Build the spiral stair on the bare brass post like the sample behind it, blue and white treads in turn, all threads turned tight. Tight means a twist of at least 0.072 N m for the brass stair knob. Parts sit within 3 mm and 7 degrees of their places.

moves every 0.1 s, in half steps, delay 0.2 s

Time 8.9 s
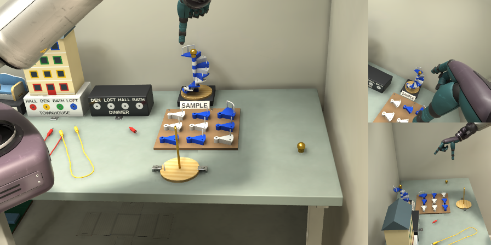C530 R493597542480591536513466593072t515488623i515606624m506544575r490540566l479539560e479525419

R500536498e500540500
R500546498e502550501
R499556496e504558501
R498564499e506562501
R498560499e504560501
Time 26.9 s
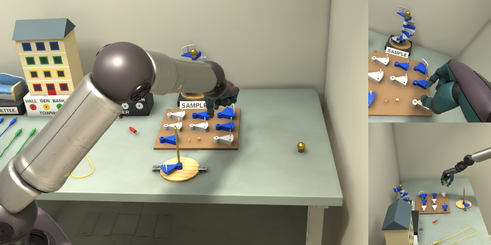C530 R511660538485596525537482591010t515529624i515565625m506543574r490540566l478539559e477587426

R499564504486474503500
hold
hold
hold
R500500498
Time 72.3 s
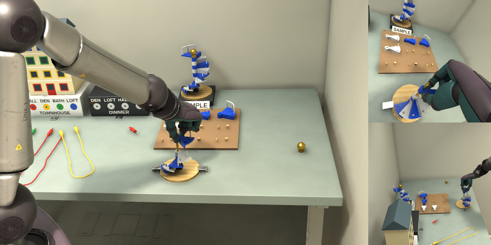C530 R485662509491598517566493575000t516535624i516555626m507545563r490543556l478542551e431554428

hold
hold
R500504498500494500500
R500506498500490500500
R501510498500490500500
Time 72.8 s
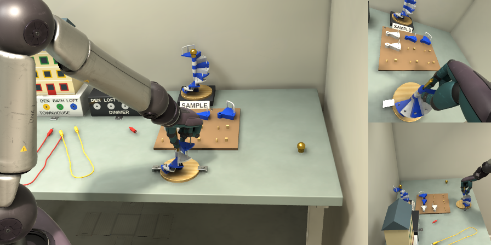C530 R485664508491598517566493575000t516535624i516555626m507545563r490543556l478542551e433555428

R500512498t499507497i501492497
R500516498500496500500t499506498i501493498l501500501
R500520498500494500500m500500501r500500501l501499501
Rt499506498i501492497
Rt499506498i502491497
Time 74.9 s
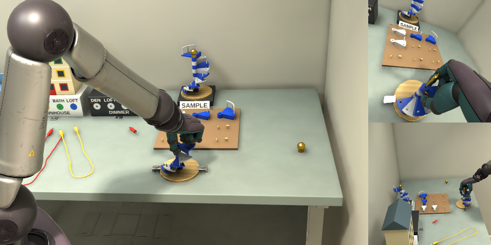C530 R485668509490598516560493580010t515528624i515565625m507542572r490541563l479538557e440557426

Rr500500503
Rr500500503l500501501
Rm499501501r500499503
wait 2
R500500500
hold
Rr500500499
hold
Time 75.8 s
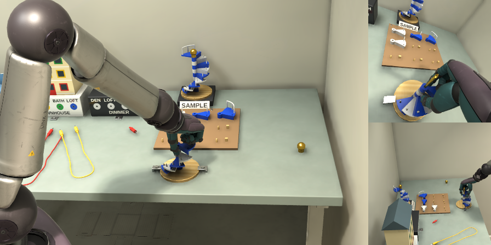C530 R485668509490598516560493580011t515528625i515565625m506544574r490540568l478539559e440557426

Rr500501499
R500496498502496501500
R499490496503490505500
R501486496506484509500t500504499i500498499r500500499
R501484498506482509500t501508498i501494498m500500498r500500498l501500499
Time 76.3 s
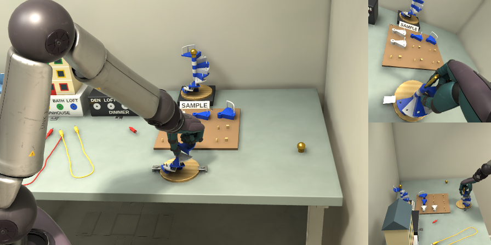C530 R485668509489598517559493581011t515528625i515565625m506544574r490540566l478539559e441557425

R503488497506486507500t501511497i501491498m500500497r500500497l501500497
Rm500500497r500500497
R500498498500496502500t499496502i499502502m500500502r500500501l500500502
R498498499t499496501i499504501l500500503
Rt499498502i499501502
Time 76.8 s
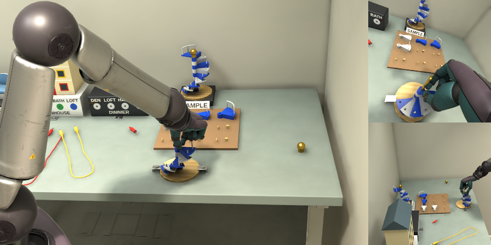C530 R485666509483597518551493586000t516538623i516557624m506543571r490540564l479539557e442558424

Rt500503501i500497501r500500501
hold
Rt500505500i501493500
Rt500506500i501493500
Rt500503499i501496499
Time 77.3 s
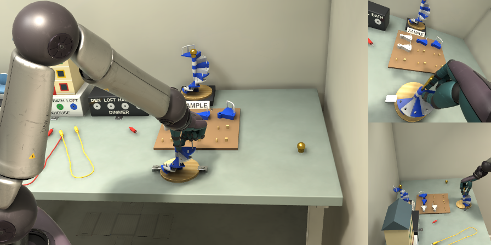C530 R485666509483597518551493586000t515537625i516557626m506544574r490540566l479539560e442558424

Rt500508497i501493497m500500499r500500499l500500499
Rt500508498i501493498m500500497r500500497l500500497
Rt500508498
Ri501493498m500500497r500500497l501500497
Rt500509497i501492497m500500497r500500497l501501498
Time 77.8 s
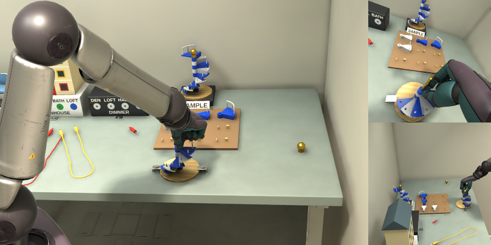C530 R485666509483597518551493586000t515541625i517552626m506544571r490540564l479539557e442558424

Rt501510497i502491497m500500497l501501498
Rt501511496i502490496m500500497r500500497l500500498
Rt501512496m500500497l500500498
Rt501509497i501492497m500500499
Rt500500499i499500499m500500503r500500502l500500502
Rt500491500i498510500m500500506l501498503
Rt500488500i498513500m500500506r499501505l500499505
Rt500488500m500500502
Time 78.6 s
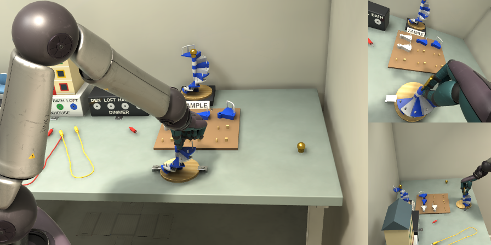C530 R485666509483597518551493586000t515540624i517552625m506544568r491540560l479540555e442558424

Rt500494500m500500502r500501503l500500503
Rr500500502
hold
hold
hold
R501474498
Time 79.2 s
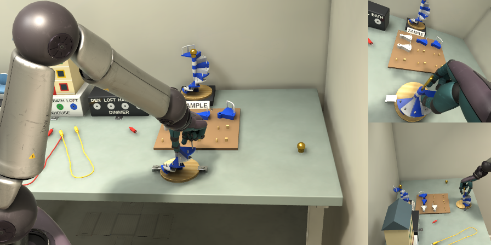C530 R485666509483597518551493586011t515529624i515564625m506544574r490541566l479539560e442558424

R505448495
R511414493500496500500
R513396495500492500500
R510404516502486500500
R503428545504482499500
R488474579506478499500
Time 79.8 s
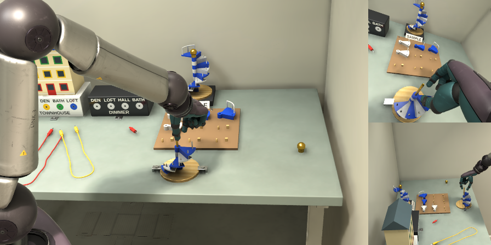C530 R487651508482597518549493587011t515529624i515564625m506544574r490541566l479539560e432554424

R477512602507478496500
R470536616509480496500
R469544621511482495500
R467546621512482497500
R469546619512482497500
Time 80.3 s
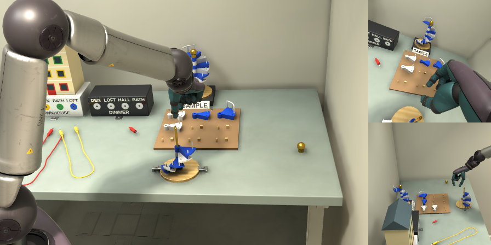C530 R484649527481596519534488593011t515529624i515564625m506544574r490541566l479539560e442559432

R469548619510480498500
R470550616508480498500
R473564603500482500500
R479578585492484502500
R486580555484488502500
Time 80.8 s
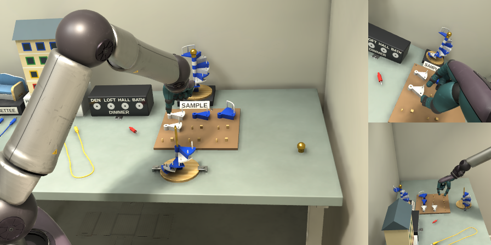C530 R477660554479595522520482596011t515529624i515565625m506544574r490541566l479539560e455572448

R494570526480492503500
R499542506
hold
hold
R499500496
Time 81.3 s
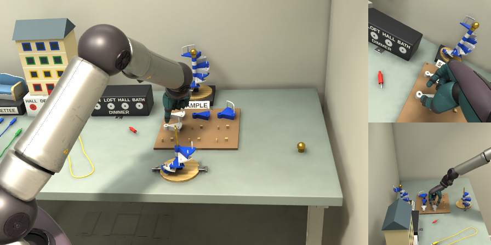C530 R475675563476597510513493599011t515529624i515565625m506544574r490541566l479539560e456581461

hold
R499502496
R500514498
R500528498t500501500i500499500
R500536498t500505499i501495499m500500499l500501499
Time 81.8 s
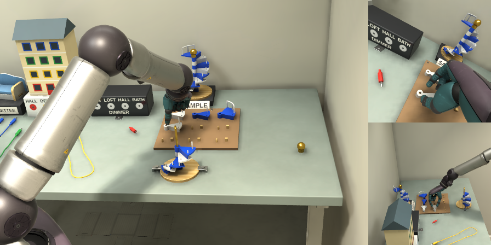C530 R475675563477597510513493599011t515529624i515565625m506544574r490541566l479539560e456581461

R500532498t500503500i501497500m500500501l500501500
R499522496t500504499i500496499m500500499
R501508496500500498500t500498500i500501500m500500501
Rt500503499i500497499m500500499
R501498498t500502501i500498501m500500501
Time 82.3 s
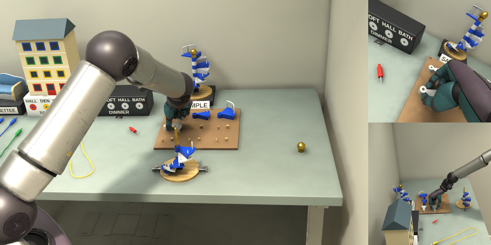C530 R475682563477597510513493599004t515533624i516560625m506544574r490541566l478540559e459584463

hold
Rt499502501i500497501
Rt500505500i501495500
Rt500506500i501494500
Rt500503499i501496499
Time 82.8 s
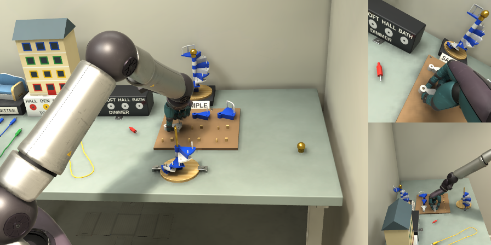C530 R475682563477597510513493599001t515535625i516558626m506544574r490541566l478540559e458584463

Rt500507497i501491496m500500498r500500498l501500498
Rt501509496i502489495m500500497r500500497
Rm500500497l501500497
Rm500500497r500500497
Rm500500497r500500497l500500498
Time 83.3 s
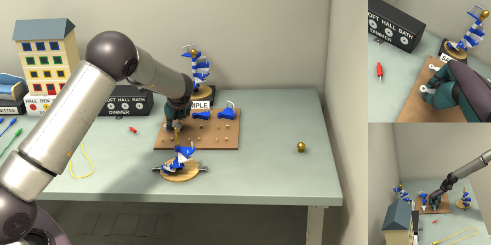C530 R475682563477597510513493599000t516536624i516556626m506544572r490541564l479540558e458584463

Rm500500497l500500498
Rm500500497r500500497l500500498
hold
Rm500500497r500501497l500501498
hold
R500488498m500500497r500501498l500501498
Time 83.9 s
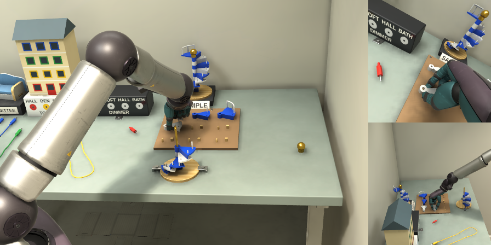C530 R475682563477597510513493599000t516537624i517556626m506544567r490541559l479540554e458584463

R500472498
R499446496
R500422492i501490497m500501498r500501499l500501499
R502406475
R509396451500498500500e464440455
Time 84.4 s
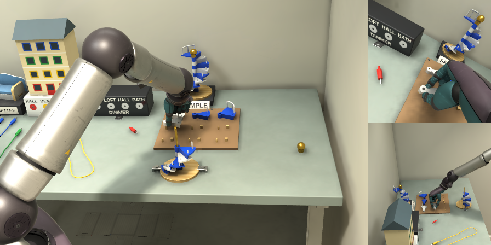C530 R475675562477597510513493599000t515536624i517556625m506544564r490542557l478541552e456580461

R513396427
R516396414t502510497r499501499
R517402407
R517408401
R519424392499498502500
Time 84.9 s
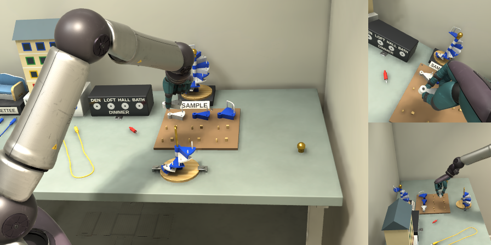C530 R478653548478597510513493599000t515536624i517556626m506545562r490543556l478542551e448567448

R521446382
R525468375498498500500
R524486371
R521496382500498500500
R516500404
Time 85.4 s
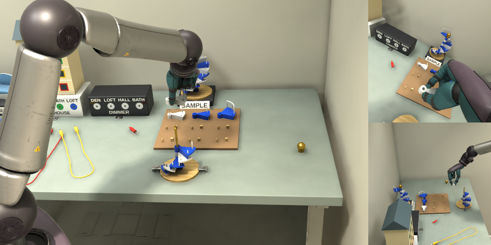C530 R483642524478597509512493599000t515536624i517556626m506545562r490543556l478542551e440558432

R511500436
R506500466
R503500485
hold
hold
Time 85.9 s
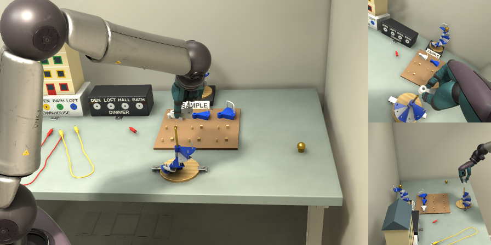C530 R485642510477597510511493599000t515536624i517556626m506545562r490543556l478542551e437556426

hold
R498514499494508499500
R498530500491514498500
R498536500491514498500
R500532500
R500526498
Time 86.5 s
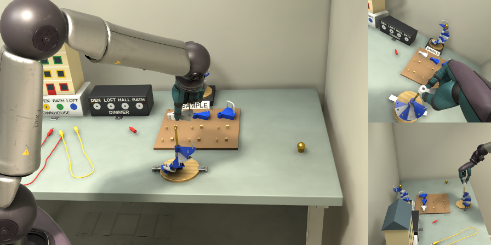C530 R485645510478597507516496599000t515536624i517556626m506545562r490543556l478542551e437556427

R500526498
R499536496
R499546496
R499552496
R498548499
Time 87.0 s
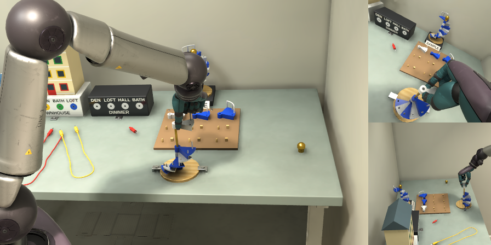C530 R485652510478597506518498598000t516536624i517556626m506545562r490543556l478542551e440557428

R498534499
R500520498
hold
Rt502506498i500493497
Rt502505499i500494498m500500502r500500501l501499501
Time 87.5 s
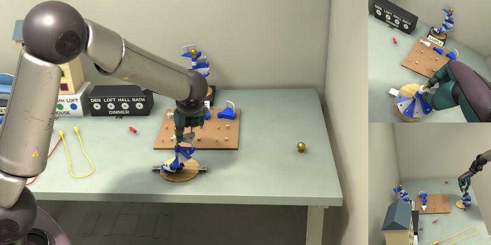C530 R485661510478597506518498598000t516536624i517556626m506545562r490543556l478542551e445559429

Rr500499502l501499502
Rm500499503r500499502
R500498498500498500500i501495498r500499502
R500500498500490500500
R500504500500482500500
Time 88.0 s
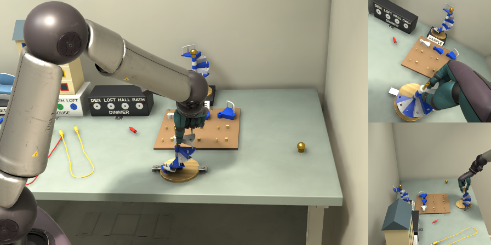C530 R485661510478597506518498598000t517535624i516556626m506544565r490542558l478541553e445559429

R500510500
R500514498500494500500
R498516499500502500500t500504499m500500501r500500501l500500501
R497518497500506500500
R498514499m500500501
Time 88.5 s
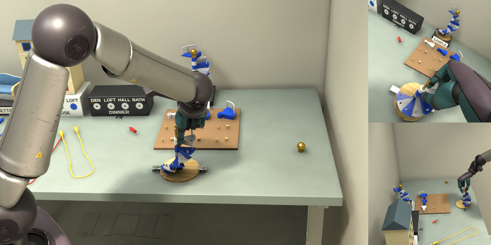C530 R485663510478597505511498599000t517536624i516556625m506544566r490542559l478541553e448561429

Rm500500501r500500501l501499501
hold
hold
Ri500497499
Rt500501500i500499500
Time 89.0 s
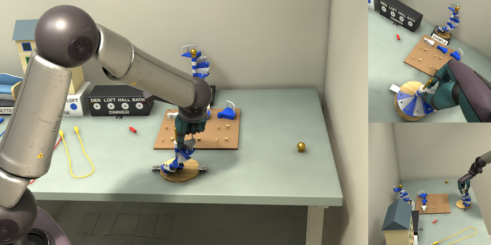C530 R485665510478597505513498599000t517535625i516556625m506544567r490541560l479540555e448561430

Rt500499500i500501500
Rt500497500i500503500
Rt500495500i499505500
Rt499495500i499506500m500500502r500500502l500500502
Rm500499504r500498503l500499502
Ri500502500m500499505r500498503l500499503
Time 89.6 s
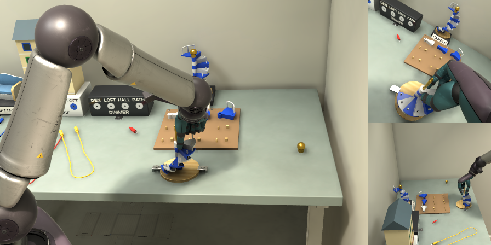C530 R485665510478597505513498599007t516531625i515561626m507544568r490541561l479540555e448561430

Rt499500500r500499503
R500498498m500500502
R500496498t500501500m500501502r500500502l501500502
Rr500501502
hold
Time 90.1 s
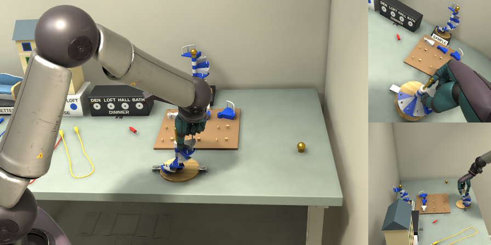C530 R485665510478597505513498599009t515530625i516563626m507543573r490540565l478539558e448561430

hold
hold
hold
hold
hold
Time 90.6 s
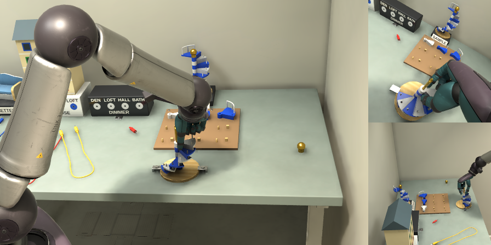C530 R485665510478597505513498599008t515530625i516563626m507544574r490541566l479539560e448561430

hold
hold
Rt499506500i500495500
hold
Rt500506500i501494500
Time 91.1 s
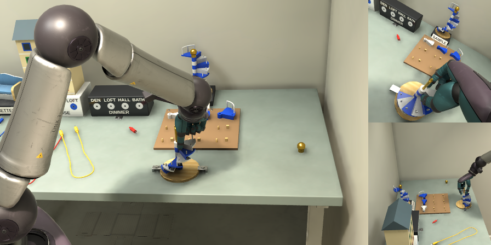C530 R485665510478597505513498599007t515531625i515562626m507544574r490541566l479539560e448561430

Rt501506500i501494500
Rt500502499i500498499
Rt501506498i501495498m500500499r500500499l500500499
Rt501509496i501491496m500500497r500500497l500500497
R500498498l501500497
